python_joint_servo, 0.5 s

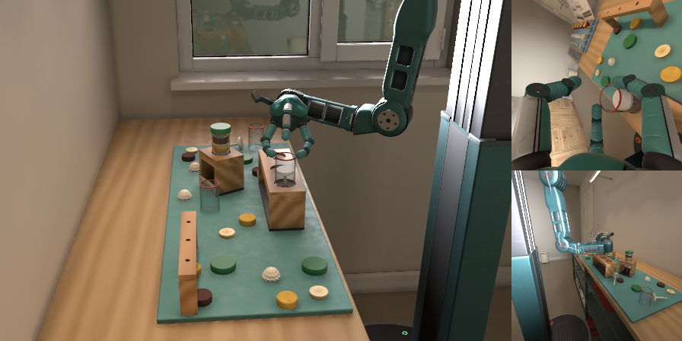R joints 30 -1 98 108 -104 102, 388 88 208, 20 89 -41, -9 -40 -91, 55, tips 0 -36 152, 31 18 152, -31 18 152. Torso joints 787. Base. Camera 599 1333 703, -10 -91 -40, -99 11 0
arm.servo_j([0.518, -0.015, 1.710, 1.892, -1.818, 1.779])
arm.gripper.move(0.055)
arm.move_thumb(0.000, -0.036, 0.152)
arm.move_index(0.031, 0.018, 0.152)
arm.move_middle(-0.031, 0.018, 0.152)
torso.move(0.787)
base.move(0.000, 0.000, 0.000)

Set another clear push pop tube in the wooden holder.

arm.servo_j([0.520, -0.010, 1.779, 1.904, -1.794, 1.849])
arm.gripper.move(0.060)
arm.move_thumb(0.000, -0.038, 0.153)
arm.move_index(0.033, 0.019, 0.153)
arm.move_middle(-0.033, 0.019, 0.153)
